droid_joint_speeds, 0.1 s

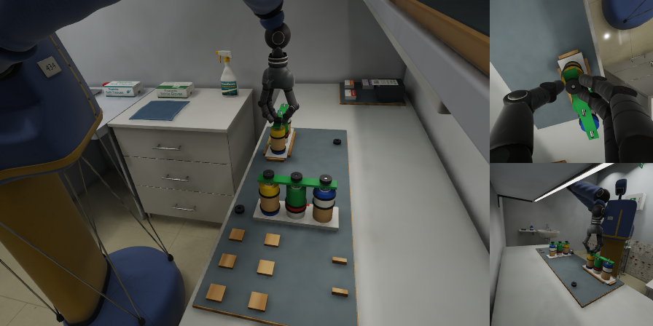R joints 111 16 -120 96 -65 18 36, 787 -11 166, -1 -1 -100, -68 73 0, 23, tips 0 -24 176, 15 22 177, -15 22 178. Torso joints 704. Camera 561 -896 600, 9 82 -56, 98 -16 -8

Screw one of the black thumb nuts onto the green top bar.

[0.13, -0.08, -0.20, 0.02, 0.19, 0.10, -1.82, 0.86, 0.000, 0.000, 0.000, 0.000, 0.000, 0.000, 0.000, -0.003, -0.010, 0.000]
